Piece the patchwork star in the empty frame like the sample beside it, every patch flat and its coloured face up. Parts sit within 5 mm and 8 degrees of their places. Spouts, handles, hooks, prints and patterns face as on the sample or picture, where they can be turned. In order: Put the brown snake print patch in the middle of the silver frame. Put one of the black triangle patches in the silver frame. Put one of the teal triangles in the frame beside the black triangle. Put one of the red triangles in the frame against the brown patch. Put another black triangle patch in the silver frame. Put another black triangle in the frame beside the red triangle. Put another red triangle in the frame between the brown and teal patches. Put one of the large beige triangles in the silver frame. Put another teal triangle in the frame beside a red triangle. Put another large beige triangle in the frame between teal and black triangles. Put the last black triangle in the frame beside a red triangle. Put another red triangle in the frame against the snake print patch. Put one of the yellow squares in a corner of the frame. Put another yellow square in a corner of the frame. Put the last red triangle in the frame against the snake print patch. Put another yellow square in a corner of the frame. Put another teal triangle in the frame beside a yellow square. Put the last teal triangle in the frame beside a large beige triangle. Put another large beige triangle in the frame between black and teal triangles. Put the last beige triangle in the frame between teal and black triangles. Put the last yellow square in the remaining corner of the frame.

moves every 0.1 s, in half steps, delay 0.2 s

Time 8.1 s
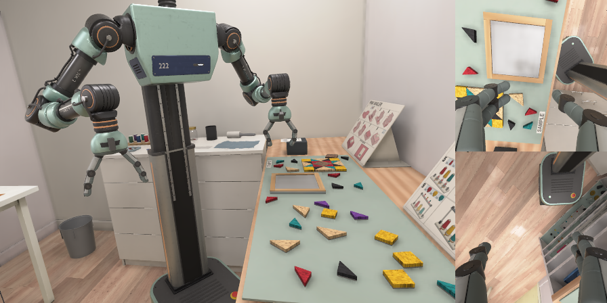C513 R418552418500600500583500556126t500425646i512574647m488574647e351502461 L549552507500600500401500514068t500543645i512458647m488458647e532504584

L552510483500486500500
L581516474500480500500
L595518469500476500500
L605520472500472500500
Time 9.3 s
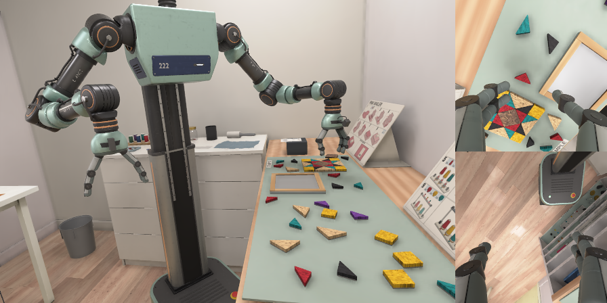C513 R418552418500600500583500556126t500425646i512574647m488574647e351502461 L600563498499600500405499469068t500543645i512458646m488458646e550504562

L580524564500474498500
L569524581500474498500
L555522592500472498500
L540518602500472498500
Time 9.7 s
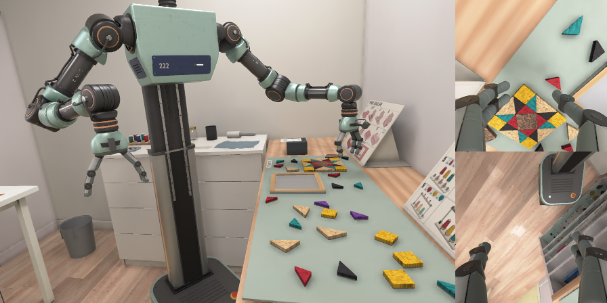C513 R418552418500600500583500556126t500425646i512574647m488574647e351502461 L617568507499600500411499454068t500543645i512458646m488458646e557499558

L528514605500474498500
L516512608500474498500
L506510609500474498500
L499508612500474500500
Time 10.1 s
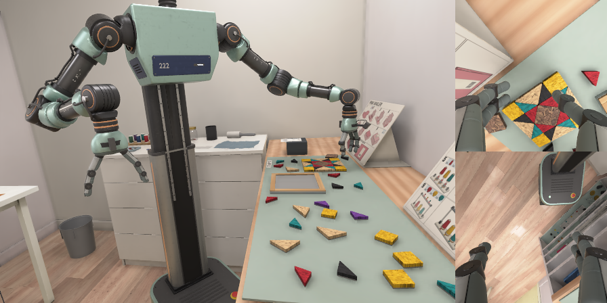C513 R418552418500600500583500556126t500425646i512574647m488574647e351502461 L627573530500600500424500435068t500543645i512458646m488458646e560493566

L495506612500472500500
L489504609500472500500
L486504605500474500500
L486502587500480500500
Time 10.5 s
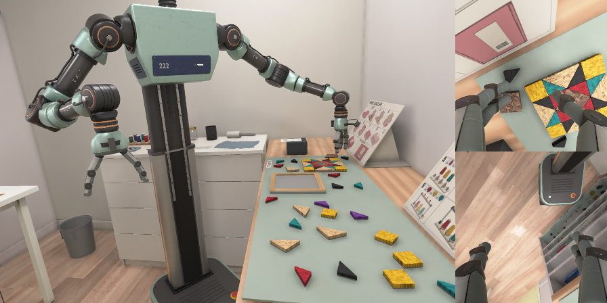C513 R418552418500600500583500556126t500425646i512574647m488574647e351502461 L627575553500600500438500421068t500543645i512458646m488458646e560484579

L486502565500484500500
L491514535
L495526514
L498524500
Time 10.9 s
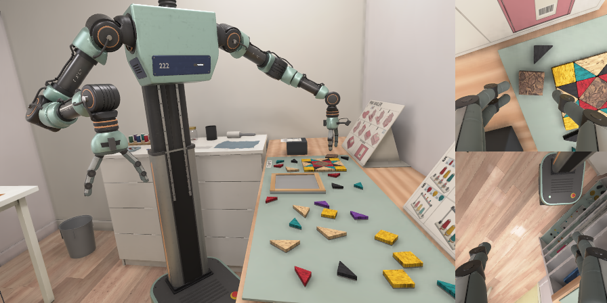C513 R418552418500600500583500556126t500425646i512574647m488574647e352502461 L625576569500600500449500414068t500543645i512458646m488458646e560475587

L498514498
hold
L496500500
hold
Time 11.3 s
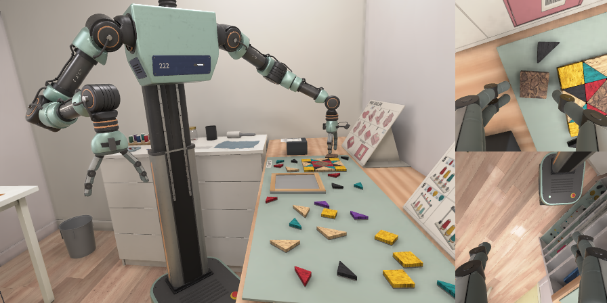C513 R418552418500600500583500556126t500425646i512574647m488574647e352502461 L624580570500600500450500413068t500543645i512458646m488458646e559480585

hold
hold
hold
L498496500
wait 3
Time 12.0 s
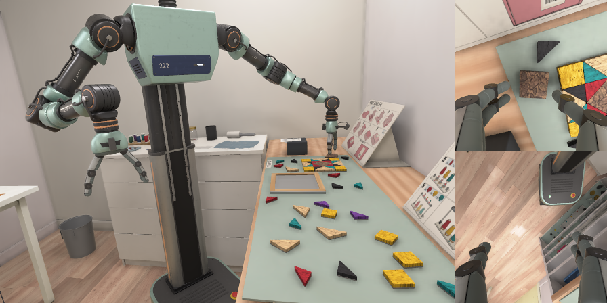C513 R418552418500600500583500556126t500425646i512574647m488574647e352502461 L624581570500600500450500414068t500543645i512458646m488458646e558480585

L498504496
L501510490
L501514492
L498514498
L498516500
